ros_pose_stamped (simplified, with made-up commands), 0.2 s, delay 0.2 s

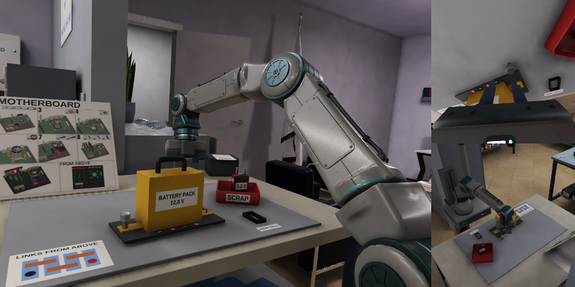R 620 38 77, -30 9 -95, -30 -95 0, 34. Base. Camera -85 383 289, 85 -52 -12, -52 -85 6
pose: {position: {x: 0.6198, y: 0.0376, z: 0.0771}, orientation: {x: -0.976, y: 0.151, z: 0.155, w: 0.024}}
gripper: {position: 0.0337}
base: {forward: 0.0000, left: 0.0000, turn_left: 0.000}

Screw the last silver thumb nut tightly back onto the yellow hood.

pose: {position: {x: 0.6239, y: 0.0152, z: 0.0656}, orientation: {x: -0.965, y: 0.210, z: 0.154, w: 0.033}}
